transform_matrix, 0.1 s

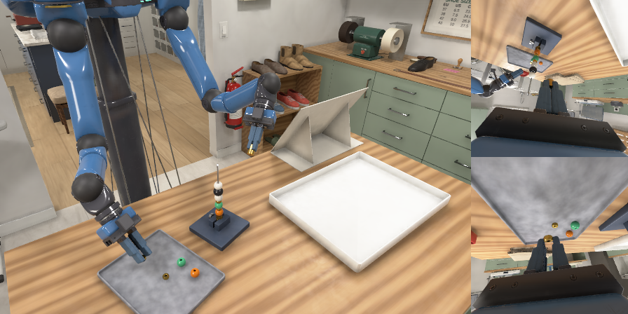R 626 -389 82, 67 14 -73, -21 98 0, 16. L 653 26 242, 27 -69 -67, 93 36 0, 5. Base. Camera 1186 -654 730, -57 64 -52, 75 66 0
right matrix: -0.715 -0.213 0.666 0.626 -0.156 0.977 0.145 -0.389 -0.682 -0.001 -0.731 0.082; gripper: 0.016
left matrix: -0.241 0.933 0.266 0.653 0.626 0.359 -0.692 0.026 -0.742 0.000 -0.670 0.242; gripper: 0.005
base: 0.000 0.000 0.000

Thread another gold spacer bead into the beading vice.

right matrix: -0.713 -0.215 0.667 0.630 -0.157 0.977 0.147 -0.353 -0.683 0.000 -0.730 0.117; gripper: 0.009
left matrix: -0.241 0.933 0.267 0.653 0.625 0.359 -0.693 0.026 -0.743 0.000 -0.670 0.242; gripper: 0.000
